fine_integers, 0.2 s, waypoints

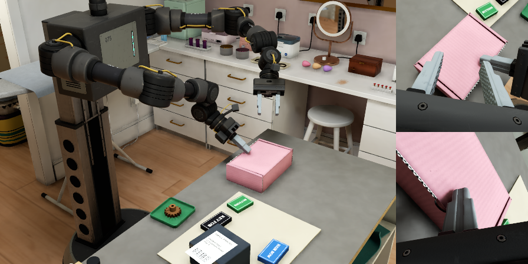R 655 -6 80, 82 -2 -57, 51 -44 74, 0. L 693 86 198, 28 -71 -65, -93 -37 0, 50. Base. Camera 1177 -1274 881, -44 77 -47, 88 48 -2
65464,-563,8035,20498,12723,10517,0,69319,8587,19752,20584,-13988,9562,4958,0,0,0

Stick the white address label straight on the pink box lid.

65481,-561,7642,20511,12761,10482,18,69384,8635,19681,20588,-13994,9573,4959,14,0,0
